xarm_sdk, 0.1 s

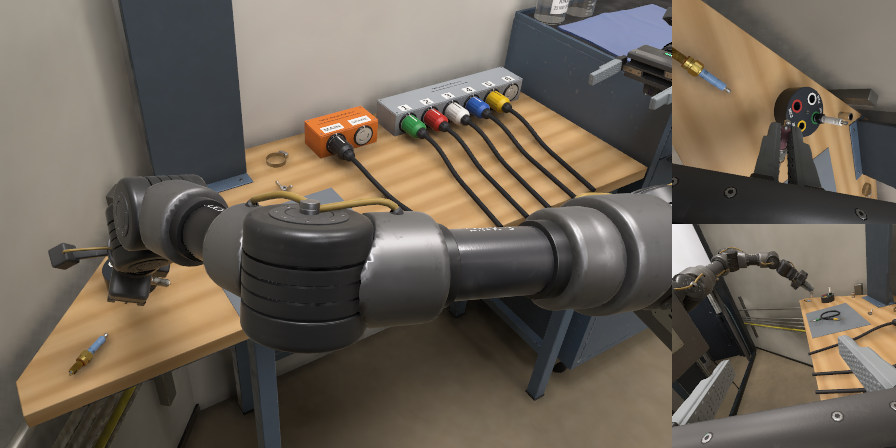R 484 -65 232, -24 96 -12, 97 24 -6, 110. L 441 783 96, 59 17 -79, 79 -32 52, 9. Camera -275 736 728, 73 -27 -63, -34 -94 2
right.set_servo_cartesian([483.9, -64.6, 232.3, -151.8, -82.1, 75.8])
right.set_gripper_position(850)
left.set_servo_cartesian([440.7, 783.2, 96.2, 146.6, -18.8, 79.6])
left.set_gripper_position(71)

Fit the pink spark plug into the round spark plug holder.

right.set_servo_cartesian([483.7, -64.7, 232.5, -151.9, -82.1, 76.0])
left.set_servo_cartesian([451.2, 785.0, 104.0, 143.7, -27.5, 76.3])
left.set_gripper_position(0)
